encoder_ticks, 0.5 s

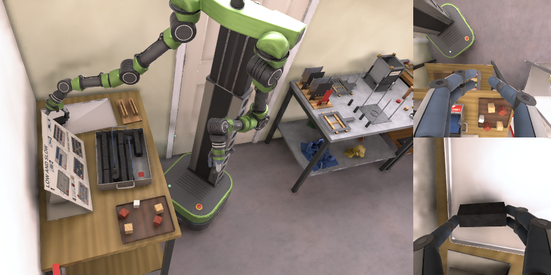R joints 48 35 43 32 -41 133, 547 -676 40, 8 -3 -100, -94 32 -8, 78, tips 0 -48 145, 12 47 147, -12 47 147. L joints -14 -21 140 -36 -97 -128, 340 221 201, 0 0 -100, 64 77 0, 21, tips 0 20 146, 12 -18 146, -12 -19 147. Torso joints 753. Base. Camera 1219 543 1484, -60 -27 -76, -56 81 16
2595,2445,2533,2409,1581,3565,78,0,-48,145,12,47,147,-12,47,147,1890,1809,3642,1643,944,597,21,0,20,146,12,-18,146,-12,-19,147,753,0,0,2048

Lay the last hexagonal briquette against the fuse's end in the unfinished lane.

2595,2441,2546,2403,1574,3572,59,0,-24,142,12,30,146,-12,29,146,1890,1809,3642,1643,944,597,21,0,20,146,12,-19,146,-12,-19,147,753,0,0,2048
